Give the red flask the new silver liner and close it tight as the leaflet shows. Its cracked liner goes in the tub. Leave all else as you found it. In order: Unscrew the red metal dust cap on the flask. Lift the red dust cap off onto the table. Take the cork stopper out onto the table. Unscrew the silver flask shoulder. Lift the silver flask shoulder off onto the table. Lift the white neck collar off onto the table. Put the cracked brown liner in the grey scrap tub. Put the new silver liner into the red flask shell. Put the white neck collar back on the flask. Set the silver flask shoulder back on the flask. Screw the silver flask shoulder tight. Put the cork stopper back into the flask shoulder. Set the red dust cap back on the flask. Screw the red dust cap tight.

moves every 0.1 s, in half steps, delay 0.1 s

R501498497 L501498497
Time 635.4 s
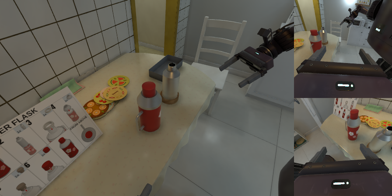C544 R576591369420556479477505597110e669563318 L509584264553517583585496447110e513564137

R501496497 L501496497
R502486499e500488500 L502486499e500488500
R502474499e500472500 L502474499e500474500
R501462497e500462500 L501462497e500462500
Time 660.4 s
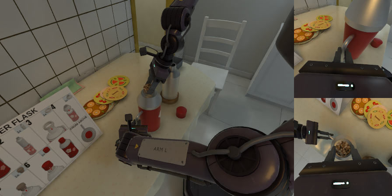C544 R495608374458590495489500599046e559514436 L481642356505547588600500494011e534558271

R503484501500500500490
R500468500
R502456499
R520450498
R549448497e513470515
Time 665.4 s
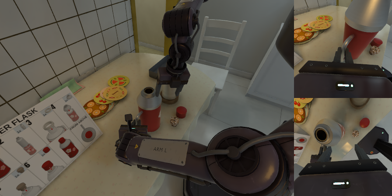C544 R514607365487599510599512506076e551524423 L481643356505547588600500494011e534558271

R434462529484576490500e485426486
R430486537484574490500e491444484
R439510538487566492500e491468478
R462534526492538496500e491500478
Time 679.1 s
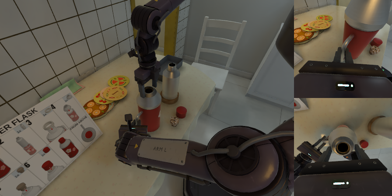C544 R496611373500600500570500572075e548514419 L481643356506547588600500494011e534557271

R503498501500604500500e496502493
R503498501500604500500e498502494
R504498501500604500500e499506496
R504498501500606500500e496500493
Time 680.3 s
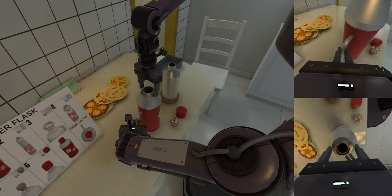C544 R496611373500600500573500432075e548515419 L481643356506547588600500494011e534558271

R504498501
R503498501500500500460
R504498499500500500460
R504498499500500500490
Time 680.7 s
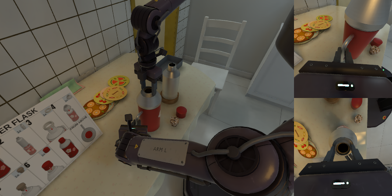C544 R496611374500600500574500433051e548515419 L481642356506547588600500494011e534558271

R504498499500472500490
R504498499500430500490
R504498499500404500500e496478489
R504498499500396500500
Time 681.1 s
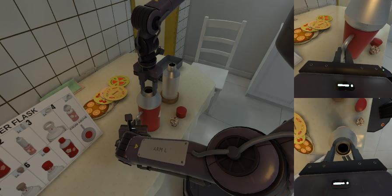C544 R496611374500600500588500453051e547514419 L481642356506547588600500494011e534558271

R504498499500396500500
R504498499500396500500e493472485
R504498499500396500500
R504498499500396500500
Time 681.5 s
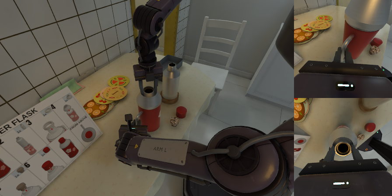C544 R496611374500600500595500530051e547508417 L481642356506547588600500494011e534558271

R504498499500396500500
R504498499500396500500e493474479
R504498499500394500500e495482483 Le498498513
R504498499500394500500e497498490
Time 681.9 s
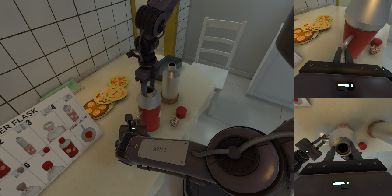C544 R496611373500600500546500589051e546502414 L481642356506547588600500493011e534557271

R504498499500396500500
R504498501499396498500e499500496
R504498501499396498500e497512499
R504498501497396499500
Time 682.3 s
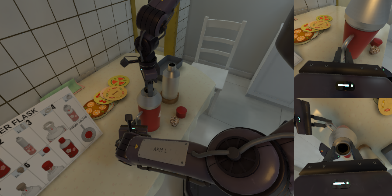C544 R496611373500600500468500595051e546500413 L481642356506547588600500493011e534558271

R504498501497396499500e499498496
R504496499500396500500e497510497
R504496499500396500500e497508499
R503494501497396499500e499500496
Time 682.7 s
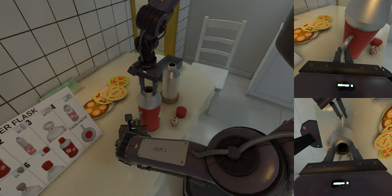C544 R496610373500600501410500544051e546500413 L481642356506547588600500493011e534557271

R503494501499396498500
R504492499500396500500
R504492499500424500500
R504494501500466500500
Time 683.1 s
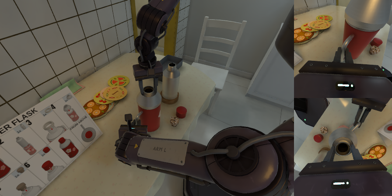C544 R496610373500600500406500467051e546497411 L481642356506547588600500493011e534558271

L504496501
R503498501
hold
R502486499
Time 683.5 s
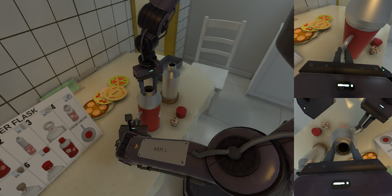C544 R496610373500600500412500453051e546495411 L481642356505547588600500494011e534558271

R504464499
R503438501
R503414503
R501418529500518500500
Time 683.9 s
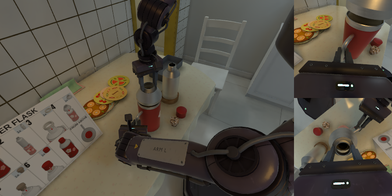C544 R496602373500600500412500453051e547491412 L481643356506547588600500494011e534558271

R496438566499546498500
R492460595499564498500
R490474604500572500500e522524558
R492500597500578500500e514542550
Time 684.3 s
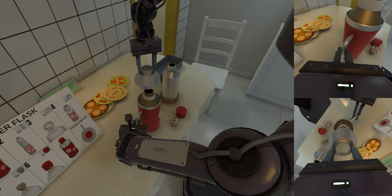C544 R494588386500600500402500481051e553485420 L481642356505547588600500494011e534558271

R495534583502580499500e504552534
R497560564502582499500e495556518
R499578544500586500500
R499590532501584502500
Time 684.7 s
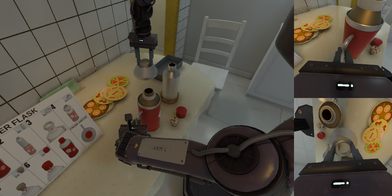C544 R492595404501600500409501541051e556495430 L481642356506548588600500494011e534557271

R500598525503580501500
R500602521501574502500
R500604515501572502500
R500602515501570502500
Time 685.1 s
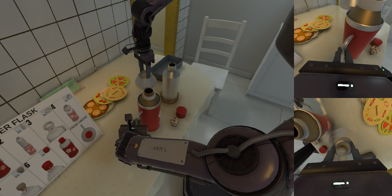C544 R491616411501600500449501586051e554511431 L481642356506547588600500494011e534557271

R500602515501570502500
R502602514501568502500
R502598512501564502500
R502584508501546502500
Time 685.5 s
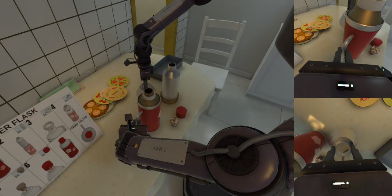C544 R491640414501600500501500600051e553528425 L481642356506547588600500494011e534557271

R503568501500520500500
R501550497
R501534497501500502500
R504518499
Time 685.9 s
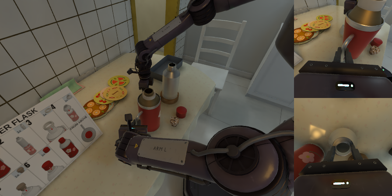C544 R491656416501600499522500598051e552542412 L481642356506547588600500494011e534557271

hold
hold
R508498500500500500529
hold
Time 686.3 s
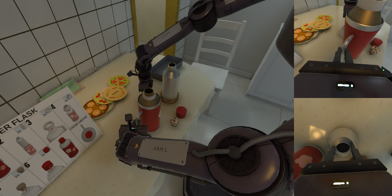C544 R490659416500600500522500598051e552545406 L481642356505547588600500494011e534557271

hold
hold
hold
hold
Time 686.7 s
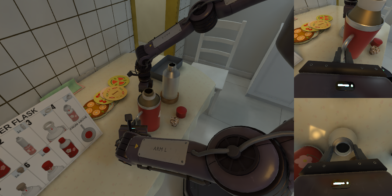C544 R490659416501600500522500598073e552546406 L481643356506547588600500494011e534557271

hold
R510482499
R511458496
R516442499501498504500
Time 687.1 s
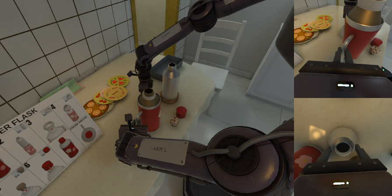C544 R490658415501600500522500598080e552544408 L481642356506547588600500494011e534557271

R524436495500494506500e529458592
R527434492499492509500e538472582
R527424487500490513500e543468577
R533414485500488515500e548460573
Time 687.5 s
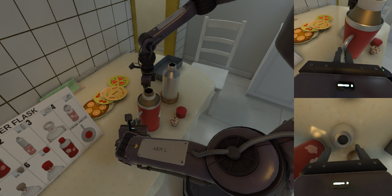C544 R494645415496600500519501598080e558535430 L481642356506547588600500494011e534558271

R535406479501488516500
R537408472501486516500
R537416457500486515500
R535422445498486515500
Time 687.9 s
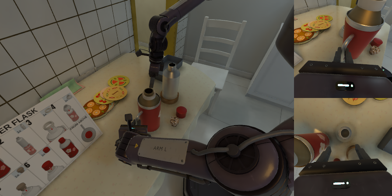C544 R501625411483599500509501600080e571525446 L481642356505547588600500494011e534557271

R530434430499486517500
R524448417501488516500
R513458408500488515500
R497466403501486516500
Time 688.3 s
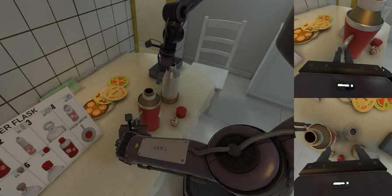C544 R507611397470596498499502600080e576521450 L481642357505547588600500494011e534557271

R476482409501486516500
R456500419500488515500e446510456
R451520444501492510500e453514456
R462538472e469518468
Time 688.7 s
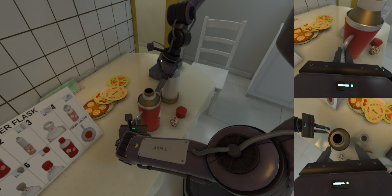C544 R502607377460591495489500599080e566523443 L481642357505547588600500494011e534557271

R479542492
R487532500
R496518501
hold
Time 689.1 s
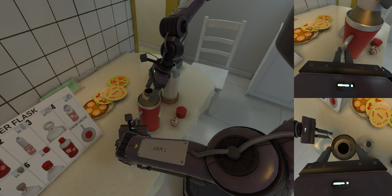C544 R495615373458591495488500599080e562526438 L481642356506547588600500494011e534558271

hold
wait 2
R502500499500500500460
R502500499500500500460
R504498499500500500460
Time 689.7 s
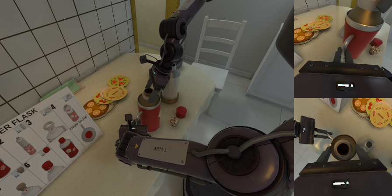C544 R495616373458591495488500599080e562527437 L481642356505547588600500494011e534558271

hold
R502498499
hold
R502498499500500500460
R502498499500500500460
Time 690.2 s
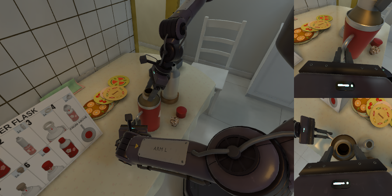C544 R495616373458591495488500599059e562527437 L481642356505547588600500494011e534558271

R502498499500500500490
R504498499501500502490
R504492499501500502490
R504472501
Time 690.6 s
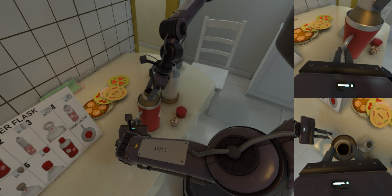C544 R495616373458591495488499599057e562527437 L481642356505547588600500494011e534558271

R505446503
R517422507499504498500
R532410515499506498500
R548408525500508500500
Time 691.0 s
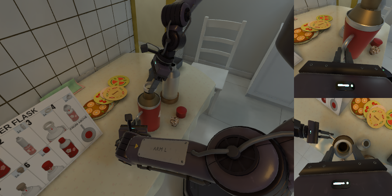C544 R497603374458591495489500599057e563522440 L481643356505547588600500494011e534558271

R563426535500512500500
R578466543500516500500
R585510545502518499500
R582548541502516499500
